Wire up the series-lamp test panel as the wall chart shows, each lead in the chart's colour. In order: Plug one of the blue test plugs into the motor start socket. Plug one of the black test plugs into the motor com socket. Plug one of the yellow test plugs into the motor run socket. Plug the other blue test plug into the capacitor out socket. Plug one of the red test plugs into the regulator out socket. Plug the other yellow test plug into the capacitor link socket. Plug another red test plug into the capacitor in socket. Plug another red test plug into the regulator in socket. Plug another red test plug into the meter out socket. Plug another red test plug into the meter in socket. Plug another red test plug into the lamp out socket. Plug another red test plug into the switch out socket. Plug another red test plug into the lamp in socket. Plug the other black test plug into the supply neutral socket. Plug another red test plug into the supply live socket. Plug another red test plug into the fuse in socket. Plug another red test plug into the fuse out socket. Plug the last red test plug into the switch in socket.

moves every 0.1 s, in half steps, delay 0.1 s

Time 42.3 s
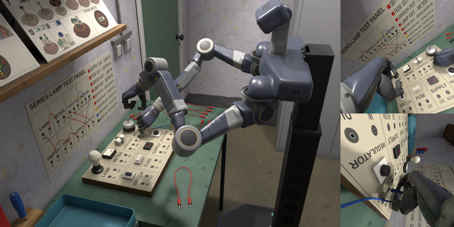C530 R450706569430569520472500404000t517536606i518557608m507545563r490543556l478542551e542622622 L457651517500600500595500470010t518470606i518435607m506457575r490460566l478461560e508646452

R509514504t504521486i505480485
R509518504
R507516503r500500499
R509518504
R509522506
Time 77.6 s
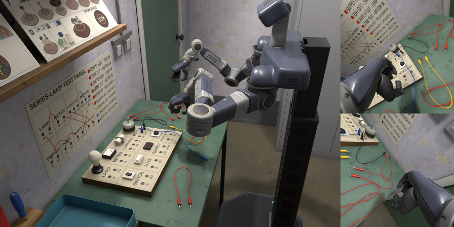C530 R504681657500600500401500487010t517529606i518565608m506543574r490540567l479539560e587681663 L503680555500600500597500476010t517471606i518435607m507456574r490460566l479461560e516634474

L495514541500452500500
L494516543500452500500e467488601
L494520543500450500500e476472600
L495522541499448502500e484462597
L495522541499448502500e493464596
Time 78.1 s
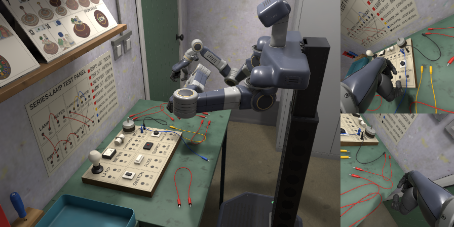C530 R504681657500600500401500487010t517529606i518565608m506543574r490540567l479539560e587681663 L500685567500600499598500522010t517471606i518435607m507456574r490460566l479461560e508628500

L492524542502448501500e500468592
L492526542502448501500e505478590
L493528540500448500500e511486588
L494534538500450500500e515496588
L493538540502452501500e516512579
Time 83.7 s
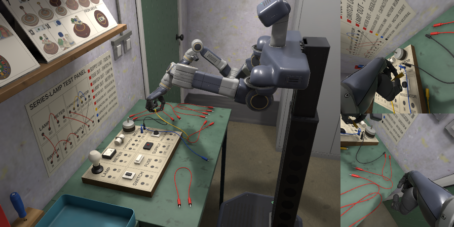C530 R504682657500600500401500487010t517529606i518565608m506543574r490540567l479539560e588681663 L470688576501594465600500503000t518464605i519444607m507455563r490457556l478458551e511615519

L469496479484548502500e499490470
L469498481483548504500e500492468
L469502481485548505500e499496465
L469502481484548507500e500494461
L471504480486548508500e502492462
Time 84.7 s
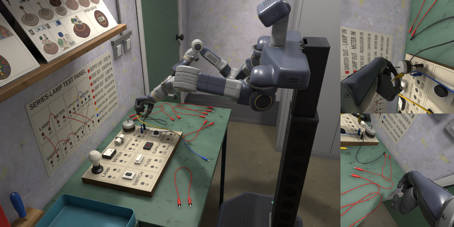C530 R504682657500600500401500487010t517529606i518565608m506543574r490540567l479539560e588681663 L451690567451578461563500422000t518464605i519444607m507455563r490457556l478458551e512611498

L479512483492546514500e504512457
L479516483494546515500t501488495
L479520483495546513500
L479522483497544514500t501486493i503514492
L481526484499540514500
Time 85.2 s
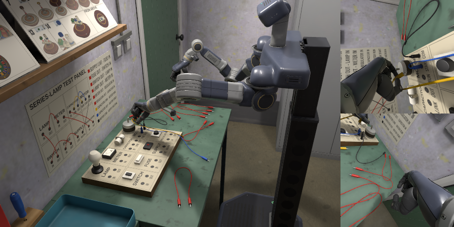C530 R504682657500600500401500487010t517529606i518565608m506543574r490540567l479539560e588681663 L444694564429568482524499403000t518464605i519444607m507455563r490457556l478458551e513617485

L482532485499534513500
L486540486499524508500
L492544488500514504500
L498536493501506503500
L503522497
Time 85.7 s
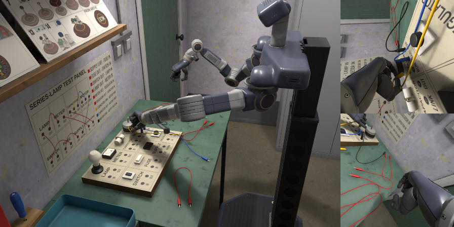C530 R504681657500600500401500487010t517529606i518565608m506543574r490540567l479539560e588681663 L440704561421561499500500400000t518464605i519444608m507455563r490457556l478458551e514633477

L504510500
L503502499
hold
hold
L503496499
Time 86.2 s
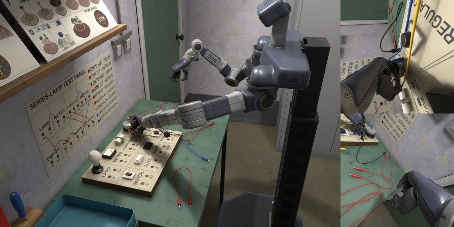C530 R504682657500600500401500487010t517529606i518565608m506543574r490540567l479539560e588681663 L440706561421561500500500400000t517464605i519444608m507455563r490457556l478458551e514635477

L504492500
L506494500
L508496501
L506500500
L504504500
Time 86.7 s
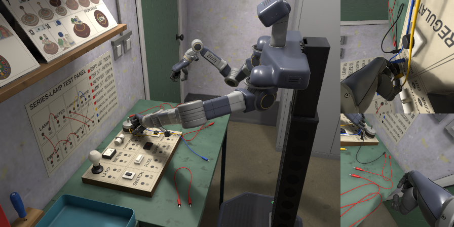C530 R504682657500600500401500487010t517529606i518565608m506543574r490540567l479539560e588681663 L441706561421561500500500400000t517464605i519444608m507455563r490457556l478458551e514634476

L506504496
L509504495
L508506497
L505506498
L503504499
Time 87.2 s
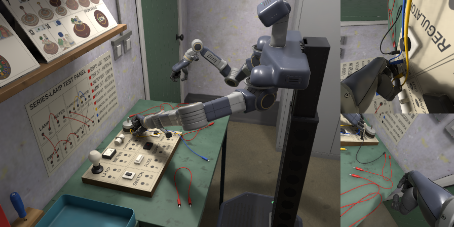C530 R504681657500600500401500487010t517529606i518565608m506543574r490540567l479539560e588681663 L443707561421561500501500400000t517463605i518443608m507455563r490457556l478458551e515636475

hold
L503504497
L503504497
hold
L506502496499492497500t503488494i503513492
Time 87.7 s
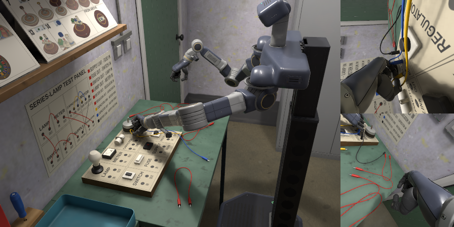C530 R504682657500600500401500487010t517529606i518565608m506543574r490540567l479539560e588681663 L443707561421562500501500400000t516463605i518443608m507455563r490457556l478458551e515636475

L510500495499480497500t502489495i502512493
L514500497500470496500t502490495i502511494
L517500496500466494500
L519500497500464494500t503491496i498510494e487500527
L519498501502460494500e484502535
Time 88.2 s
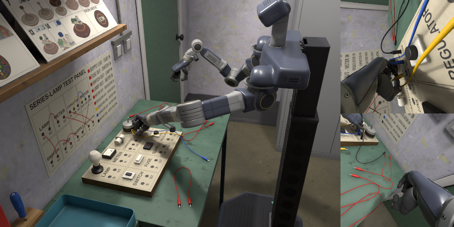C530 R504681657500600500401500487010t517529606i518565608m506543574r490540567l479539560e588681663 L445706559427566479528500404000t516464606i518443608m507455563r490457556l478458551e513635479

L520500504502458494500t503491496
L519504505503460493500
L516506504502474494500
hold
L505502498
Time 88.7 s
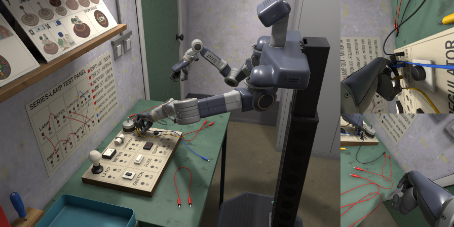C530 R504682657500600500401500487010t517529606i518565608m506543574r490540567l479539560e587681663 L448707559438569462552500415000t517464606i520443609m507455563r490457556l478458551e510637487

hold
Lt502489495i501512493
L504508500t503483490i502518488m500500501r500500501l501501501
L507514498t503479486i501521484
L509516495
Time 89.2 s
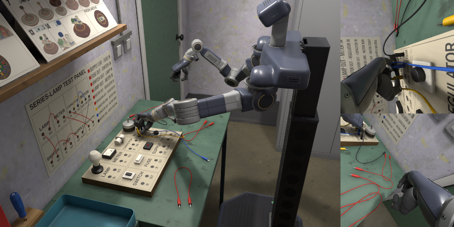C530 R504682657500600500401500487010t517529606i518565608m506543574r490540567l479539560e588681663 L449707560438569462552500415000t515464606i520442609m507455563r490457557l478459551e510638487

L506516496i503522484r500500499l500499500
L504516495m500500499
L507518494
L504520495499498497500
L503520497
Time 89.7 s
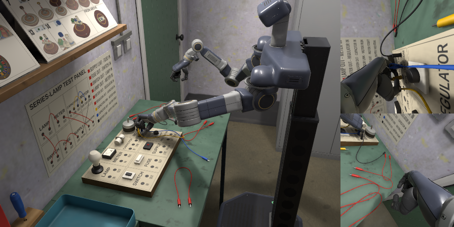C530 R505681657500600500401500487010t517529606i518565608m506543574r490540567l479539560e588681663 L449709560438569462553501415000t515463606i519442609m507455563r490457556l478458551e510639487

L504522495
L502520494498500499500
L504518495
L503520497
hold
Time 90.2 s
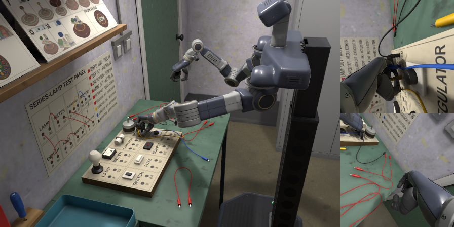C530 R505681657500600500401500487010t517529606i518565608m506543574r490540567l479539560e587681663 L449710560438568462553501415000t514463606i519442609m507455563r490457556l478458551e510641488

hold
L504520495
Le506532491
Le514562482
Le520578482
L503522497e524582488
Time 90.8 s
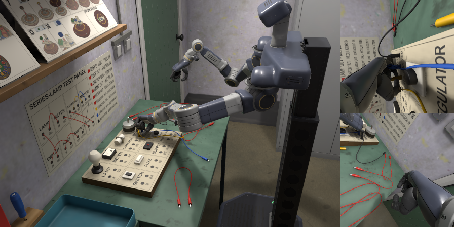C530 R505681657500600500401500487010t517529606i518565608m506543574r490540567l479539560e587681663 L449710560438568462553501415000t514463606i519442609m507455563r490457556l478458551e513650484

Le528584494
Le531582497
L503518497i505522484e532576502
L503510497t505484491i503517488m500500502r500501502l501501501e520548504
L503502499t504496499i501505495m500501507r500503503l501503503
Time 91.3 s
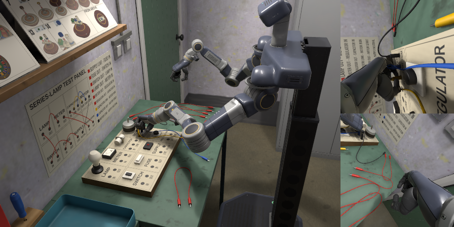C530 R505682657500600500401500487010t517529606i518565608m506543574r490540567l479539560e587681663 L449710560438569462553501415000t514463606i518442609m507455563r490457556l478458551e519668483

L503500499t503506501i499495498m500501507r500502508l501502507
Lt503508502i499493498m499500506r500501505l500501504
L504498500499500502500t502509502i499492500m499500506r500500503l500500503
L503496499t501505500i499495500m500501504r500500502l500500502
L503482497i500499500m500500502
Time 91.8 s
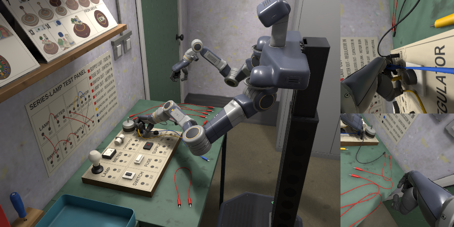C530 R504681657500600500401500487010t517529606i518565608m506543574r490540567l479539560e587681663 L450710560438569461553500415011t518472607i518435607m506456573r490460563l479461557e519668483

L504460495t500500499i500501500m500500501r500500502
L509430495t500499500r500500502l500500501
L514406491t500498500e486454486
L535396482501504498500e493446469
L557400469504510495500e507450449
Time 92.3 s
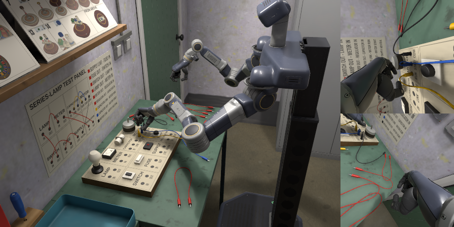C530 R504681657500600500401500487010t517529606i518565608m506543574r490540567l479539560e588681663 L452693558438569462553500415010t518471607i517435608m506457574r490460566l478461559e517659479

L569420460506518490500e524464432
L572446457507528483500
L567470462508532480500
L557486469508532480500
L546494475505528483500
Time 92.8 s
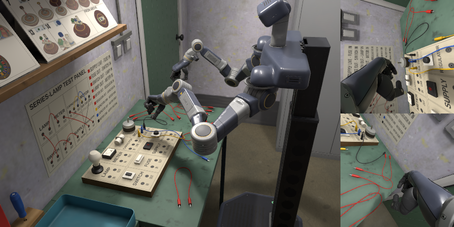C530 R504681656500600500401500487010t517529606i518565608m506543574r490540567l479539560e588681663 L470678549441578480532500405010t518471607i517435608m506457574r490460566l478461559e528653460

L540498479504524484500
L535500482503520486500
L530502484504518489500
L529504486502516490500e523502479
L530506484500516489500e520498482
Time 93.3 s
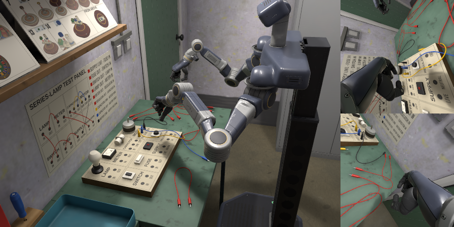C530 R504681657500600500401500487010t517529606i518565608m506543574r490540567l479539560e588681663 L480678545448585494512501401010t518471607i517435607m506457574r490460566l478461559e536653452

L533508483501518487500
L535510482501518487500
L541512477500522485500
L549518474498528482500
L557524471499532480500
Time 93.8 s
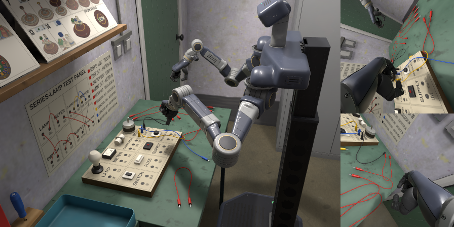C530 R504681657500600500401500487010t517529606i518565608m506543574r490540567l479539560e587681663 L490681540459591503493500400010t518471607i517435608m506457574r490460566l478461559e544656448

L562530468496534477500e526514489
L565536465494538476500e520508493
L567542466492540476500e515510495
L567548466490542477500e506510500
L564552467486542475500e497506503
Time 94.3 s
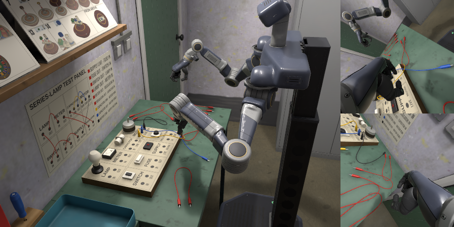C530 R504682656500600500401500487010t517529606i518565608m506543574r490540567l479539560e587681663 L508691531480598510459501409010t518471607i517435608m506457574r490460566l478461559e550660446

L564560467485540477500e496506505
L564568469484538481500
L555570474488528487500
L542568480492516493500
L525554486495506496500
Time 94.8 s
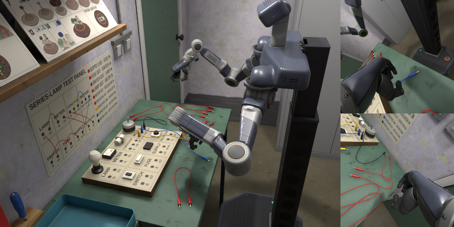C530 R504681657500600500401500487010t517529606i518565608m506543574r490540567l479539560e587681663 L524709523499600502432501427010t518471607i517435607m506457574r490460566l478461559e552665446

L511536494e508510501
L505518498500500500500e502500501
hold
hold
hold
